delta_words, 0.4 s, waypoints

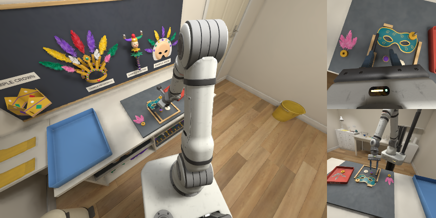R -40 610 546, -46 82 33, 56 -2 83, 45. Camera 708, 0 77 64, 100 0 0

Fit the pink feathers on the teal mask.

R left 100 down 27 near 112 tipnear 2 ccw 13 tipright 1
